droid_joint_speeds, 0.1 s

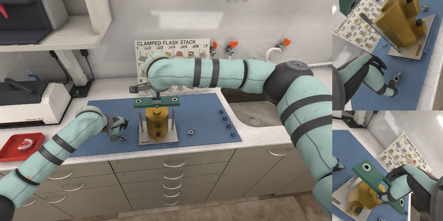R joints 85 43 -73 98 84 -98 111, 543 -75 201, -1 -1 -100, 100 -10 0, 38, tips 13 13 105, 18 64 105, 3 64 106. L joints 44 29 -39 91 62 -79 39, 533 79 51, 0 0 -100, -84 55 0, 23, tips 14 -15 91, 14 -64 92, 5 -36 62. Torso joints 336. Camera 99 -16 581, 70 -15 -69, -20 -98 1

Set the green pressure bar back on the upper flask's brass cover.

[0.01, -0.01, -0.03, 0.00, -0.02, 0.04, 0.02, 0.71, 0.000, 0.000, 0.000, 0.000, 0.000, 0.000, 0.000, 0.000, 0.000, 0.00, 0.01, 0.00, 0.00, 0.00, 0.00, 0.00, 0.72, 0.000, 0.000, 0.000, 0.000, 0.000, 0.000, 0.000, 0.000, 0.000, 0.000]
